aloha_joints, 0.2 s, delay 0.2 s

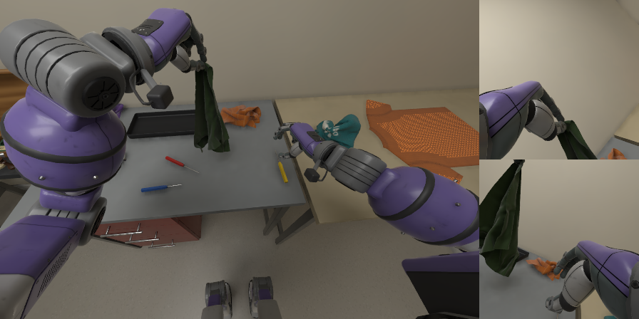R joints 23 59 -26 134 8 -41 66, 455 -161 962, 42 35 -84, 88 7 46, 42, tips 15 14 125, 23 71 126, 7 71 125, -10 40 66. L joints 61 25 -24 136 25 -76 27, 507 44 1187, 61 -32 -72, -65 32 -69, 0, tips 15 -41 123, 18 -54 124, 7 -45 63, -10 -43 56. Torso joints 465. Base. Head -5 55. Camera 142 -6 1341, 57 -5 -82, -9 -100 0
[1.064, 0.433, -0.411, 2.381, 0.432, -1.320, 0.463, 0.00, 0.015, -0.041, 0.123, 0.018, -0.054, 0.124, 0.007, -0.045, 0.063, -0.010, -0.043, 0.056, 0.395, 1.035, -0.446, 2.347, 0.134, -0.713, 1.157, 0.44, 0.015, 0.014, 0.125, 0.023, 0.071, 0.126, 0.007, 0.071, 0.125, -0.010, 0.040, 0.066, 0.465, 0.000, 0.000, 0.000, -0.086, 0.958]

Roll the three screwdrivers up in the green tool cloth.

[1.122, 0.370, -0.482, 2.390, 0.287, -1.511, 0.537, 0.00, 0.018, -0.064, 0.112, 0.020, -0.032, 0.113, 0.007, -0.045, 0.063, -0.010, -0.043, 0.055, 0.298, 0.896, -0.385, 2.378, 0.023, -0.784, 1.282, 0.29, 0.015, 0.024, 0.123, 0.023, 0.064, 0.125, 0.007, 0.064, 0.124, -0.010, 0.040, 0.065, 0.465, 0.000, 0.000, 0.000, -0.086, 0.958]
